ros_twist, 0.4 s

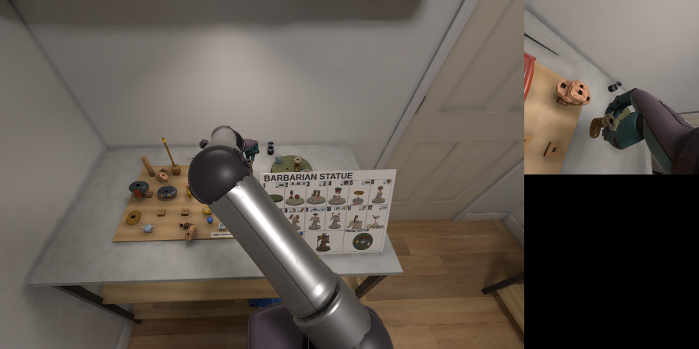R 673 186 130, -7 -25 -97, 97 -25 0, 24, tips 14 27 124, 24 66 125, 6 67 125, -10 43 56, -22 42 51. Base. Camera 22 153 789, 66 -2 -75, -3 -100 0

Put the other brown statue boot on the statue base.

twist: {linear: {x: 0.000, y: 0.000, z: -0.038}, angular: {x: 0.00, y: 0.00, z: 0.00}}
gripper: {position: 0.010}
thumb: {thumb_x: 0.000, thumb_y: 0.000, thumb_z: 0.000}
index: {index_x: 0.000, index_y: -0.003, index_z: -0.001}
middle: {middle_x: 0.000, middle_y: 0.000, middle_z: 0.000}
ring: {ring_x: 0.000, ring_y: 0.000, ring_z: 0.000}
little: {little_x: 0.000, little_y: 0.000, little_z: 0.000}
cmd_vel: {linear: {x: 0.000, y: 0.000}, angular: {z: 0.000}}
